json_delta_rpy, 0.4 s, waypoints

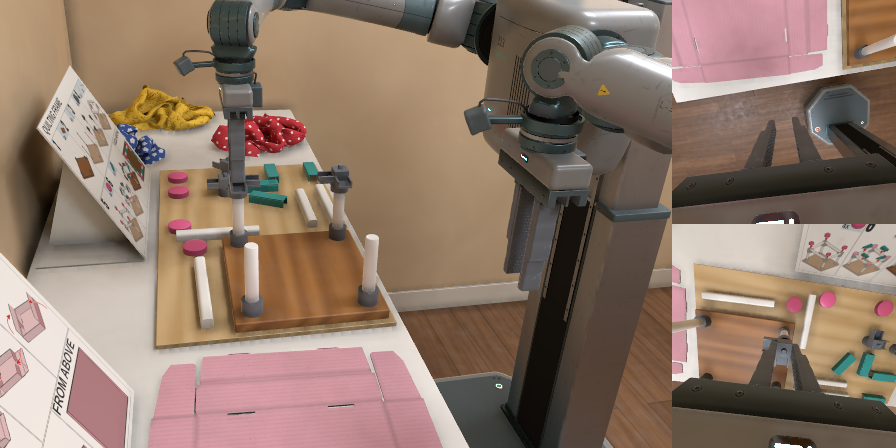R 620 -32 174, 0 0 -100, -1 -100 0, 27. L 313 449 221, 0 0 -100, -2 -100 0, 31. Base. Camera 714 1100 640, -21 -87 -45, -97 22 4

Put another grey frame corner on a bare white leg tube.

{"right": {"position": {"x": 0.2, "y": 0.2, "z": -0.1}, "grip": 0.30}, "left": {"position": {"x": 0.2, "y": 0.1, "z": 0.0}}, "base": {"forward": 0.1, "left": 0.0, "turn_left": 0.0}}
